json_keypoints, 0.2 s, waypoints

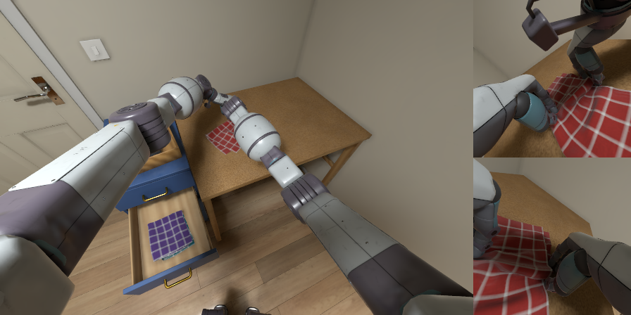R 838 -44 821, 0 0 -100, 44 -90 0, 27, tips 22 36 153, 30 86 155, 6 80 155. L 949 80 849, 6 -13 -99, -41 90 -14, 0, tips 21 -53 151, 30 -69 154, 6 -66 153. Base. Head 3 52. Camera 156 4 1493, 62 4 -78, 6 -100 0
{"right": {"points": [838.6, -43.4, 940.8, 827.8, -22.9, 820.7, 848.4, -64.6, 820.8], "thumb": [21.6, 36.0, 153.3], "index": [30.1, 86.2, 155.1], "middle": [5.6, 79.7, 154.5]}, "left": {"points": [942.3, 94.7, 967.7, 945.2, 88.6, 847.5, 953.3, 70.5, 850.2], "thumb": [21.3, -52.8, 151.4], "index": [30.3, -68.7, 154.2], "middle": [6.4, -65.9, 152.6]}, "base": [0.0, 0.0, 0.000], "head": [0.060, 0.901]}

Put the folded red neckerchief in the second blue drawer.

{"right": {"points": [838.5, -41.4, 936.8, 828.3, -23.6, 817.0, 845.4, -58.1, 816.6], "thumb": [21.6, 39.9, 153.3], "index": [30.1, 79.3, 155.1], "middle": [5.6, 75.7, 154.5]}, "left": {"points": [942.8, 94.4, 968.7, 945.7, 89.1, 848.5, 953.6, 70.9, 851.1], "thumb": [24.6, -71.4, 142.8], "index": [29.2, -53.9, 147.7], "middle": [6.7, -61.3, 150.4]}, "base": [0.0, 0.3, 0.000], "head": [0.046, 0.887]}
